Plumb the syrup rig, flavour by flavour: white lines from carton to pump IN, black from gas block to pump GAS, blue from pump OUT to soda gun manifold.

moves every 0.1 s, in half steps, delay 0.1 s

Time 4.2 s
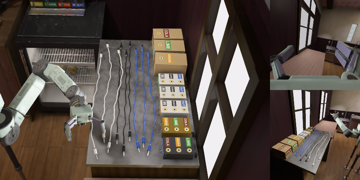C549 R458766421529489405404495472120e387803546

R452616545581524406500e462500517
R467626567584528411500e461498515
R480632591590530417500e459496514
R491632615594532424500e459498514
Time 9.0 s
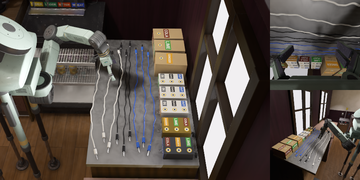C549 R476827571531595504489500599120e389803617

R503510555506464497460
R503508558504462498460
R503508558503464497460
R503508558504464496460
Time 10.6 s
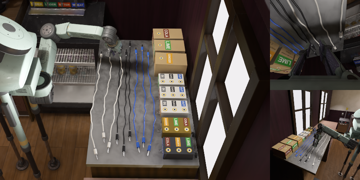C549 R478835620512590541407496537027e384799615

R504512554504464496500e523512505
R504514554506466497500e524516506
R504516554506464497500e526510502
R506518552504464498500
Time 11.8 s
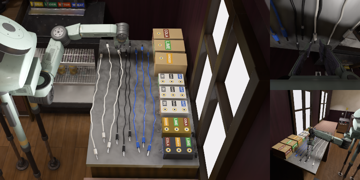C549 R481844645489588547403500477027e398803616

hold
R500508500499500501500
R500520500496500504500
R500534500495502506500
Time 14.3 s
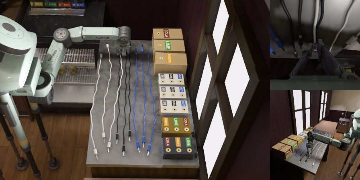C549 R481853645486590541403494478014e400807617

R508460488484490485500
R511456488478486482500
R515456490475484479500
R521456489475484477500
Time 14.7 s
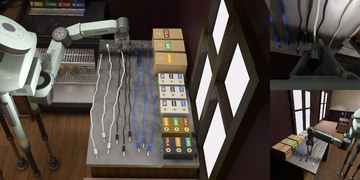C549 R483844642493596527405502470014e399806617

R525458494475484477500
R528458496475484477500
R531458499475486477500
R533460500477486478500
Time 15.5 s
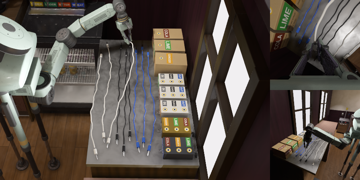C549 R496826642525597492418517445014e405806615

R543468507475484477500
R543470507475484477500
R543472507475484477500
R543474507475484477500
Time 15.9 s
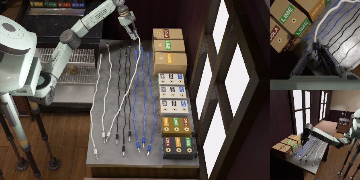C549 R506819643543588478429518432014e412807613

R547476509475484477500
R547480509477484478500
R548484507475484477500
R548488507475484477500
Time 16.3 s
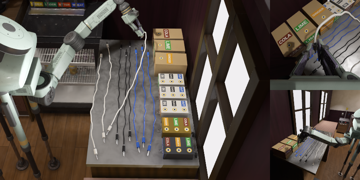C549 R516814645560574469440515421014e417809612

R550494506477484478500
R551500501477484478500
R554506496477484478500
R555512491480486481500
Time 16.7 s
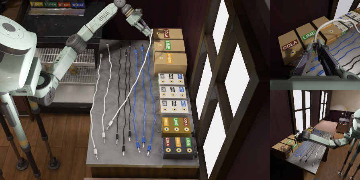C549 R527813646574557465452509413014e420814612

R555514486487492485500
R550512482493494490500
R539508485496496496500
R525504488
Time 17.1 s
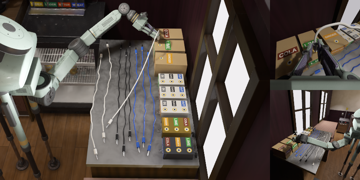C549 R538816642581546465458505409014e422822613

R514502494
hold
hold
hold
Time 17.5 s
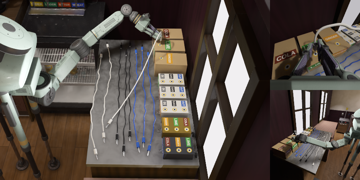C549 R541816641582546465459504409014e425822611

hold
hold
R500506500499500499500
R500512500
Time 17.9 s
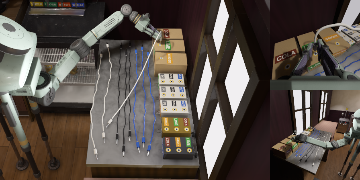C549 R541817641582546465459505409014e424822611

R499518501500502497500
R499522499
R500528500
R500534500499500501500
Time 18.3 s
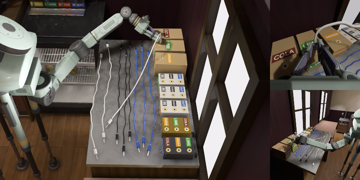C549 R541821641582545464458505409014e423825612

R500540500502500504500
R503546500503500508500
R504550498
R504546498503500508500
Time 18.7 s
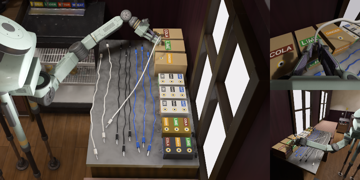C549 R541827641582546465458505409015e421829614

R504536498
R506528500502502507500
R504518498499502504500
R503508500500502503500
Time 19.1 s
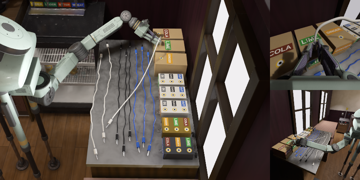C549 R540827641582545465459505409014e421830614

R503506500
R504506498501500501500
hold
hold
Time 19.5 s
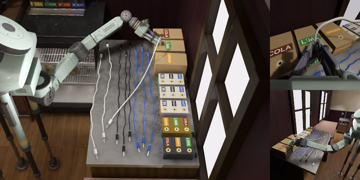C549 R541827641582546465458504409014e421830614

R501504499500500500510
R500502500500500500507
R500498500
R501492499501500499480
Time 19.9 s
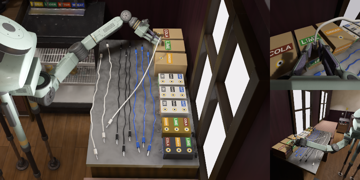C549 R540827641582545464458504409021e421830614

hold
hold
hold
hold
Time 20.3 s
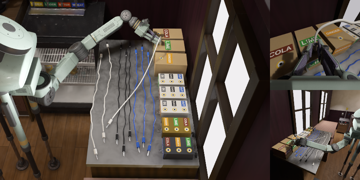C549 R541826641582545465458505409015e421830614

hold
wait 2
R500510500500500503500
R503522500502500504500
R503536500503500508500
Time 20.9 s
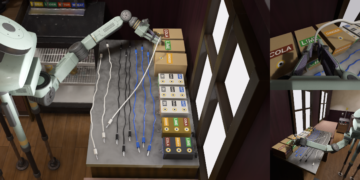C549 R541826641582545465458505409014e421830614

R504546498
R506540500
R506530500
R506518500502502504500
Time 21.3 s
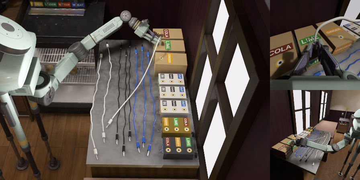C549 R540827641582546465459505409014e421830614

R504508498500502500500
R504506498
hold
hold
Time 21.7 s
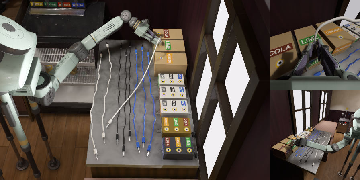C549 R540827641582546464458504409014e421830614

R503504500500500500510
R500502500
R494500503
R483498506
R468492511
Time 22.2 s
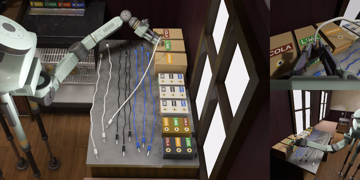C549 R540827642582546464458504409024e421830614

R455482513499498504500
R442474500496494510500
R437472482493488513500
R438478458491484519500
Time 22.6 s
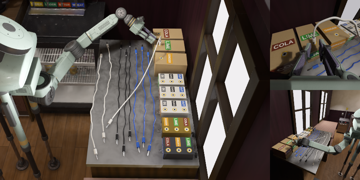C549 R531823643581548466460502408024e412830618

R442484437488482524500
R448494421488480527500e440482512
R452500414487478529500
R455506408485478530500
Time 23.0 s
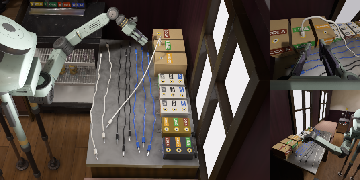C549 R518820631577559473475489404024e396827622

R458508405485480530500
R460512405485480527500
R462512406485480527500
R462512406487480529500
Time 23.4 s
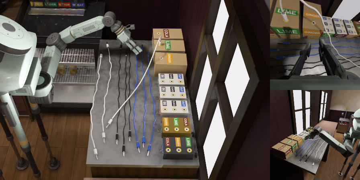C549 R509822611567571479495476403024e387820622

R463514405487480529500
R466516408487478529500
R466516405487478529500
R466516405485480527500
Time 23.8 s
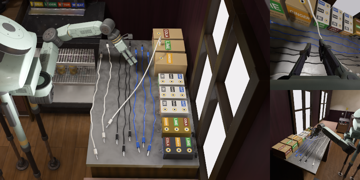C549 R501825590554582481516468407024e385809619

R466516405485480527500
R468518409487478529500e535482489
R466520405487478529500e546494492
R469520405485478527500e552506494
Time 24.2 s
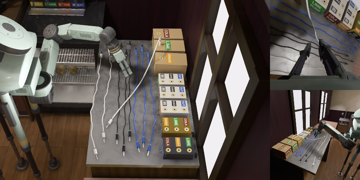C549 R493829570540590481538465414024e390801616

R469518405485478527500e555502491
R469522405487478529500e561510491
R469524405487478529500e559504487
R469524405487478529500e553494481
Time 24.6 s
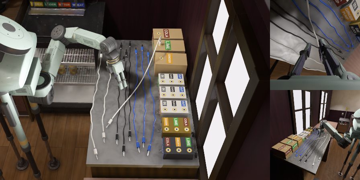C549 R486833549524594477559467426024e402802614

R470522406485478527500e560508483
R469524405485478527500e560514483
R472528407487480526500e553504479
R475526416488482524500
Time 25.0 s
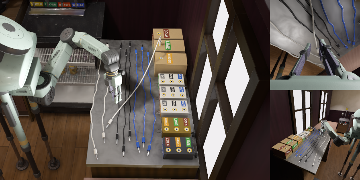C549 R479839528509595470577474441024e414803610

R477522429489482520500
R484518450492486514500
R491512469493492510500
R497504486
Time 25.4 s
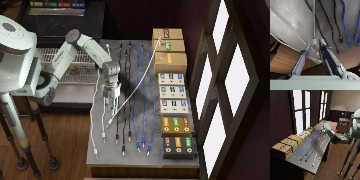C549 R475844512498593464587483453024e422801606

R498500496499500501500
hold
hold
R501510501500498500500
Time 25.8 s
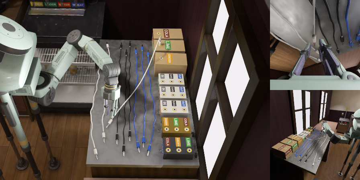C549 R474844510497593462587485454024e423802605

R503520500
R503530500501498499500
R504538501501496499500
R503536500
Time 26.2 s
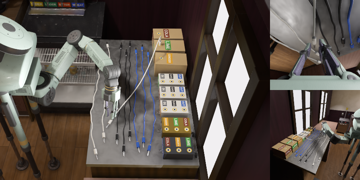C549 R475849510498593463588484455024e423803606

R503528500500498500500
R500518500
R500510500
hold
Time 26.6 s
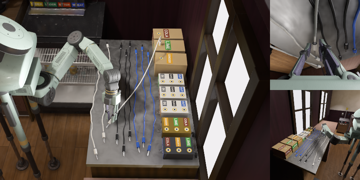C549 R475855510498593463589485457024e424804606

hold
R500500500500500500476
hold
hold
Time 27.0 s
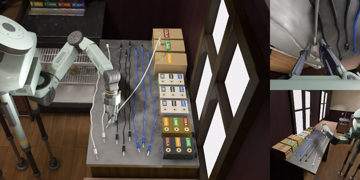C549 R475855510498593463589484457023e424804607

hold
hold
hold
hold
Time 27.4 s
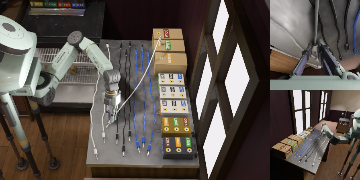C549 R475855510498593463589485457015e424804607

hold
R500492500
R500482500500502497500
R501464499498508493500
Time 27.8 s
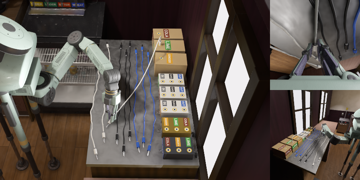C549 R475854510498593463589484457015e424804606

R503448497495514490500
R504432496494520486500e499502501
R504422496494524480500e500502500
R507414498494526478500
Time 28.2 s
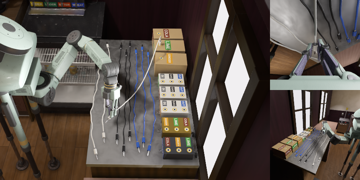C549 R476841510502592460581475447015e423803607

R511408500494528478500
R514404502494528475500
R519404507495524473500
R522398512495522470500
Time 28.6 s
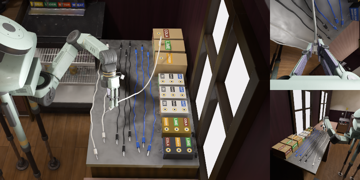C549 R478821510510588454562459434015e423802606

R524398515495520470500
R530398520495518470500
R536402526498516470500e511490488
R541404533499514469500
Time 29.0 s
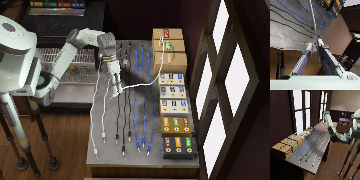C549 R484799514522583449541445428015e423799604

R542408537499510469500
R549412544501508470500
R552424549502506472500
R558436558505504472500
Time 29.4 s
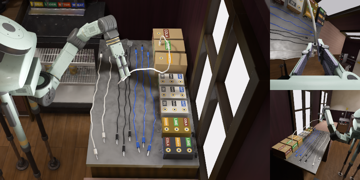C549 R494779523536577447522438425015e425795601

R563448565506500470500
R566468567506498470500
R567488572508498471500
R566514573511496474500
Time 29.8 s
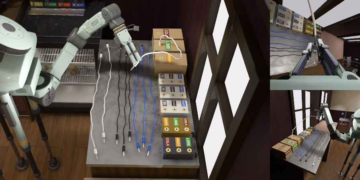C549 R507769537551570450508438422015e425793600

R563534573512494473500
R554552568515492473500
R547566561516492474500
R541578555521490475500
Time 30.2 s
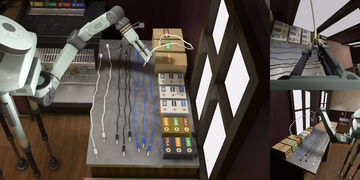C549 R520777552566563459500446416015e423801605

R537586548523490475500
R531590543525490477500e471566533
R525590537523488478500
R522592535526488481500
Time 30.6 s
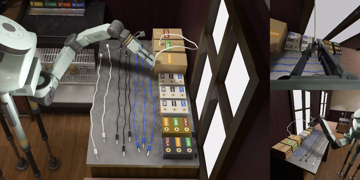C549 R528796563579556475498461408015e417815613

R518588531529488481500
R515590528531486482500
R513586524529486484500
R519576521528488488500
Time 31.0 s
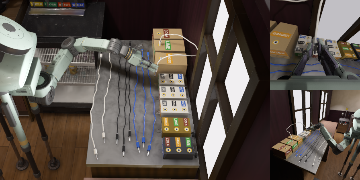C549 R532816569588547494503482402015e410825618

R526566519524490489500
R537552516518492492500
R543534510511494494500
R538518506
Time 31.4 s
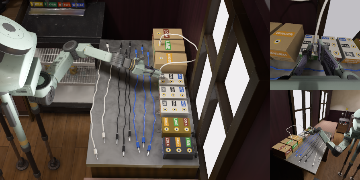C549 R539829573591540507509498400015e411831618

R527506503
R513502504
hold
R500500500
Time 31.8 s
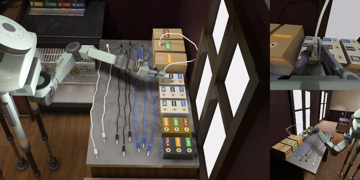C549 R543831574591539508510499400015e415833617

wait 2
R500504500501500501500
R500510497503500500500
R500518497503500500500
R500522500
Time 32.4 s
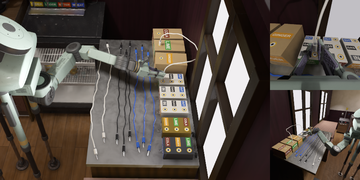C549 R543832573591539509510500400015e416833616

R501526501
R501532501500500503500
R500538500500500506500e500506503
R503544500499500507500
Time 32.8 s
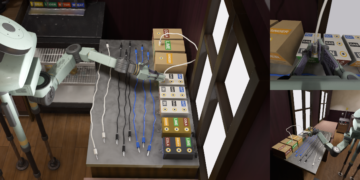C549 R544838573591540509510501400015e415837617

R504548501497500509500
R506542500497500509500
R504532501499500507500
R503526500
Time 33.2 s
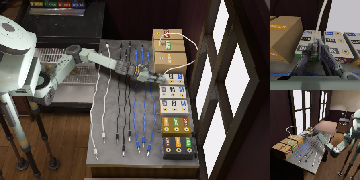C549 R544841573591540509510500400015e415838617

R503516500500500506500
R503508500500500503500
R503506500
hold
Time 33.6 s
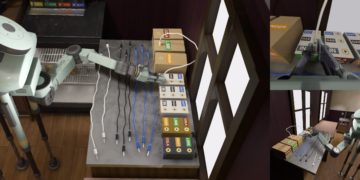C549 R544841573591540509510500400015e415839617

R501506501501500501500
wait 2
R501504499501500501510
R500502500500500500509
R493500499
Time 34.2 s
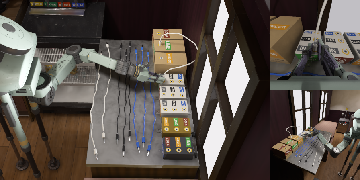C549 R544841573591540509510500400017e415838617

R484496496
R470490494500502503500
R456482494497502506500
R447476492492502512500
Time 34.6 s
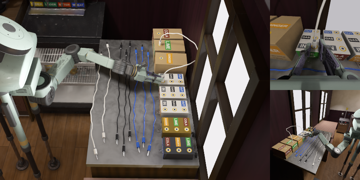C549 R539840573591542508509500400024e413838618

R447474489488502516500
R451474484484502523500e483448503
R454474479481502529500e497446497
R458476472481500532500e510450493
